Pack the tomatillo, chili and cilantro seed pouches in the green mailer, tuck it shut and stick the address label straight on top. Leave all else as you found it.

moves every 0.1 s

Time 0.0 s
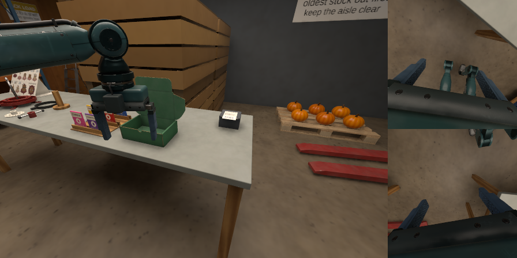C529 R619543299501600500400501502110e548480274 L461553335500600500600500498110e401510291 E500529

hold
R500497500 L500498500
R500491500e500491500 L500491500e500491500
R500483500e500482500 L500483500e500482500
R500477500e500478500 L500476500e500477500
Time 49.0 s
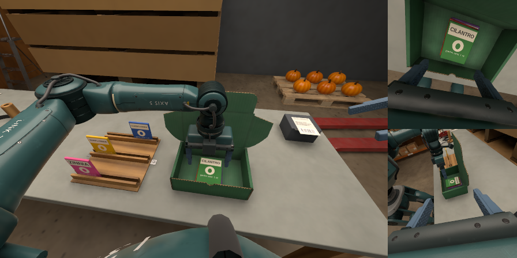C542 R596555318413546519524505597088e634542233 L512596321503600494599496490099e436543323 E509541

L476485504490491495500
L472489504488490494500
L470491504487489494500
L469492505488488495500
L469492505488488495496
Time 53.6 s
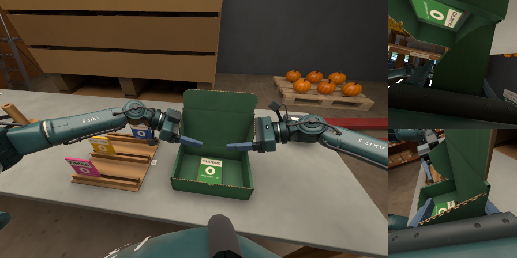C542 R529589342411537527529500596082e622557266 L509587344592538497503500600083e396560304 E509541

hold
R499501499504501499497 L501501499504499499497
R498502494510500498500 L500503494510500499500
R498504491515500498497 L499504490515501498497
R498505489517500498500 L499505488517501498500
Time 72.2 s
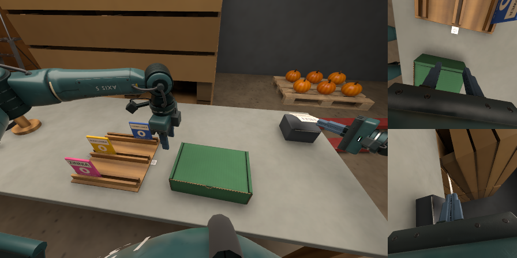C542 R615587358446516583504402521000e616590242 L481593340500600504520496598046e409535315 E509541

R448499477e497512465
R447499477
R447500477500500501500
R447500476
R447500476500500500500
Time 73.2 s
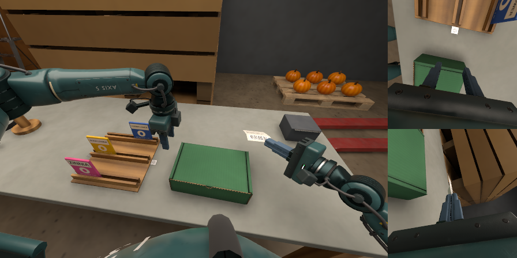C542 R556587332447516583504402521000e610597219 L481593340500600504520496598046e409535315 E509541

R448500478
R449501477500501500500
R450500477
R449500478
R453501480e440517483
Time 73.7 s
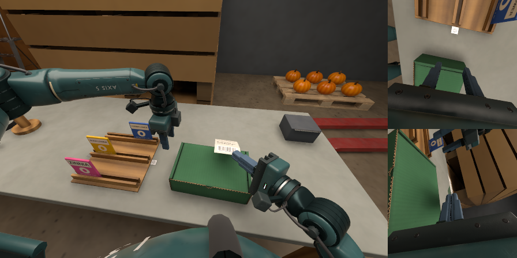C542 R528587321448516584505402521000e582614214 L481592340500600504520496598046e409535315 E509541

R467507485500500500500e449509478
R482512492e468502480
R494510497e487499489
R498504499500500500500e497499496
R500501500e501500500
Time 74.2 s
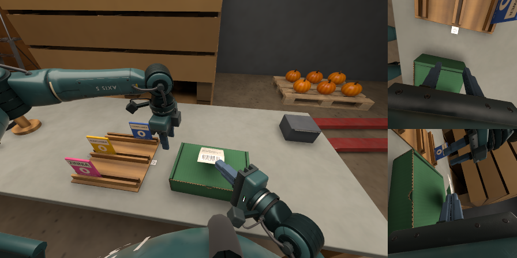C542 R518590317449515584504402521000e567616206 L481593340500600504520496598046e409535315 E509541

Re501500500
hold
hold
R501508501e497499494 L514501497
R503517501500501500500e494498489 L529503494
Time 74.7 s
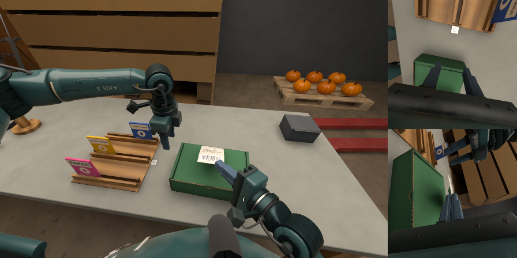C542 R518591317449515584504402521000e566616206 L482593340500600504520496598046e411535316 E509541

R504520501e498497488 L540503491
R502520500500501500500e503497490 L545503490500501500500
R500518498e501496490 L547504489
R500517497e496496489 L547505489
R500515497e498497491 L543505490
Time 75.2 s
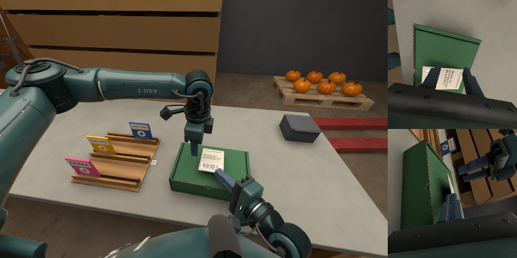C542 R519602316450516585505402521000e565614200 L507595334500600503521497598046e432535322 E509541

R500512497 L537508491500500499500
R499508498 L525515494
L512521497
L503521499
L500518500
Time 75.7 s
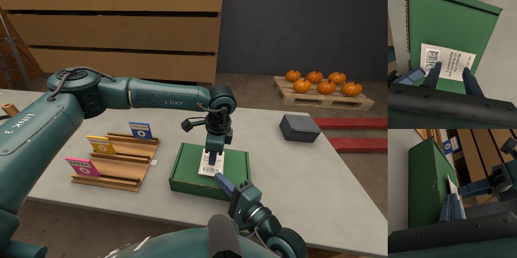C542 R519605315450515585505402520000e566613198 L518603331500600503521497598046e443539323 E509541

L499515500
R500501500500500500510 L500512501
R500498500500500500508 L500510501
R500498499500500500511
R499498499
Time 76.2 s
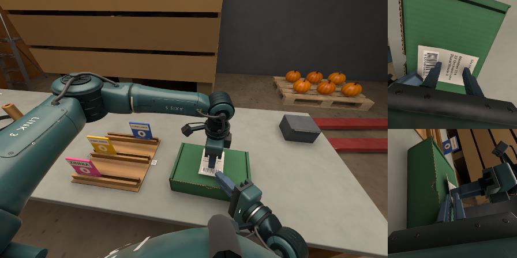C541 R519604316450515585504402520006e566613198 L518606331501600503521497598046e443541324 E509541

R499496499
hold
R501499497
R506496488499499501500
R514492480
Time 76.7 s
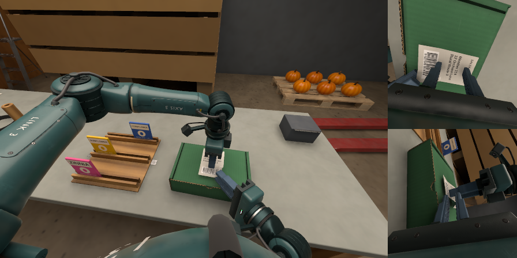C541 R520603314450515585505402520014e567612196 L518606331501600503521497598046e443541324 E509541

R522483480500499500503
R527477487500498500513 L500507500
R526479495500493502500 L500500501
R523485502501488503513 L500493500
R519491505501487502500 L499491496
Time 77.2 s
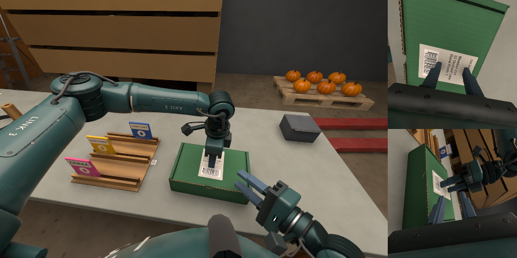C542 R532593307441514580505402520036e591604196 L518605331501600503521497598046e443541323 E509541

R515495505501488502500e565464528 L498494491
R512497505500489502500e551465525 L497499489
R514499507500489502512e532475519 L498502490
R516498507500488503500e507496511 L498506494
R517495507501486504512e492512508 L499510496
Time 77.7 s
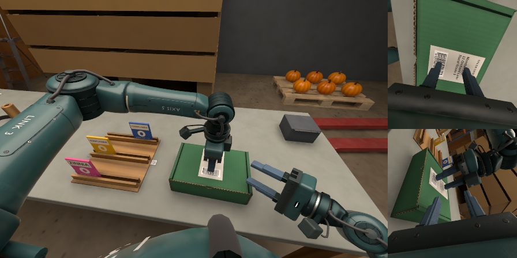C542 R541592311425511565504402521051e614591207 L517605326501600503521497598046e441540323 E509541

R516494506501486504500 L500510498
R516495506501486503500 L500507499
R512497504501490502500 L500501499
L500494499
L499491493
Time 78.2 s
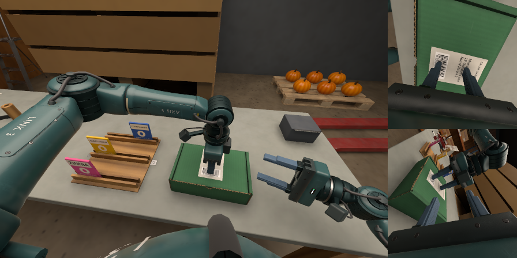C542 R547590313413506550504402520060e611595213 L516606326501600503521497598046e441541323 E509541

L498494487
L497503487
L498510492
L499511497
L500509499
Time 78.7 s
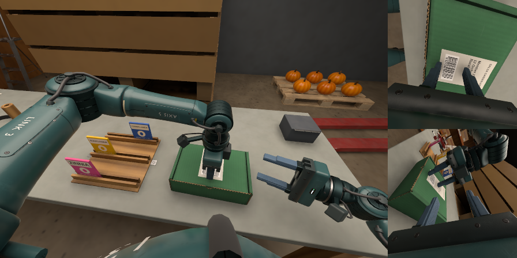C542 R547590313413506550504402520060e611595213 L516607321501600503521497598046e441541323 E509541

L500508500
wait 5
R501500501
hold
hold
L500492500
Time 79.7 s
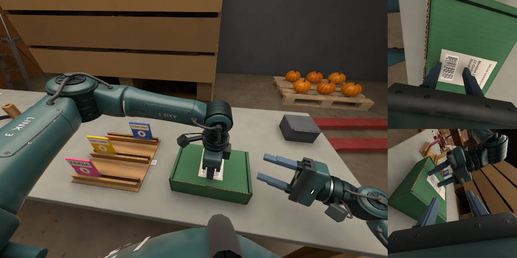C541 R547590313413506550504402520060e611595213 L516607321501600503521497598046e441541324 E509541

L498476501500501500509
L489464504e487478498
L476464506500500500523
L465468510
L458474512500500500518
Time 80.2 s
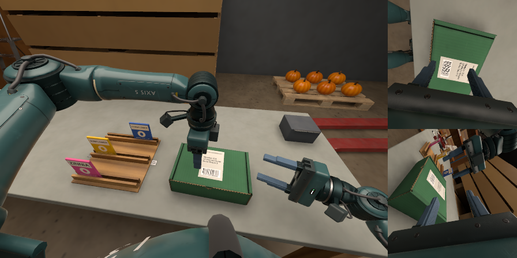C542 R547590313413506550504402520060e611595213 L504590324501600503521496598073e430533322 E509541

L455475513
L455477512499500501512
L463480510
L472486508
L485492505
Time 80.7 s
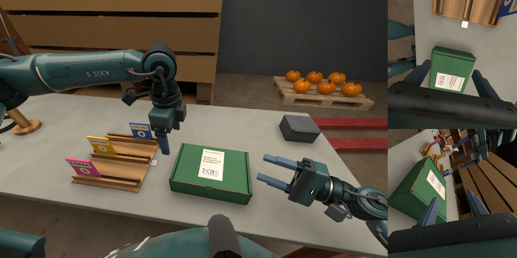C542 R547590313413506550504402520060e611595213 L485580330501600503522497598090e411530315 E509541

hold
L500500500
hold
hold
hold
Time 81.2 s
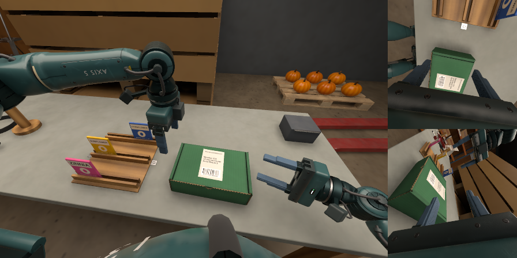C542 R547590313413506550504402520060e611595213 L484580330500600503522497598090e410529315 E509541

hold
hold
hold
hold
hold
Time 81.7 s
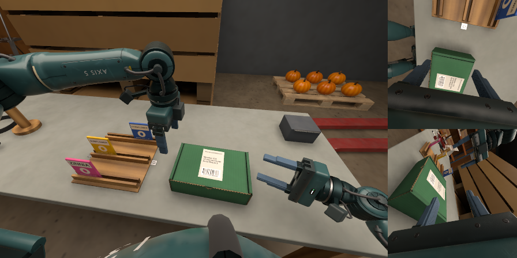C542 R547590313413506550504402520060e611595213 L484580330500600503522497598090e410529315 E509541

done
